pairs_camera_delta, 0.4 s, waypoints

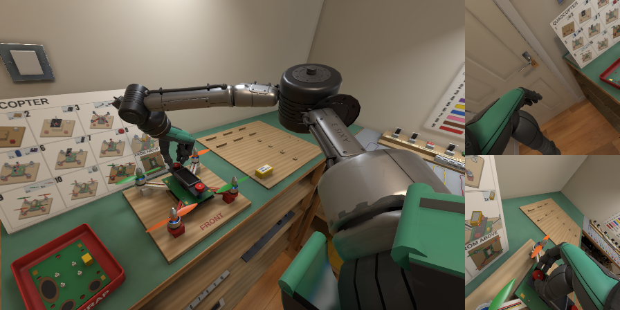R -169 18 571, -10 85 52, 57 -37 73, 19, tips 13 29 124, 23 64 125, 6 62 125, -11 43 56, -22 42 51. L -483 164 57, -11 84 53, 70 44 -56, 96, tips 15 12 123, 21 -106 124, 4 -106 125, -13 -107 122, -28 -104 102. Base. Head -46 26. Camera 1303, 10 -85 -52

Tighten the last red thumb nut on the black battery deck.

R: position x=+1 y=+1 z=-1 rotation rx=+5.2 ry=-43.5 rz=-26.1 grip=+11 thumb thumb_x=+2 thumb_y=-5 thumb_z=+0 index index_x=+0 index_y=+5 index_z=+0 middle middle_x=+1 middle_y=+7 middle_z=+0 ring ring_x=+0 ring_y=-2 ring_z=+8 little little_x=+0 little_y=-2 little_z=+6 | L: position x=+0 y=+0 z=+0 rotation rx=+0.0 ry=-0.1 rz=+0.1 | base forward=+0 left=+0 turn_left=+0.0 | head pan=+0.2 tilt=+0.0
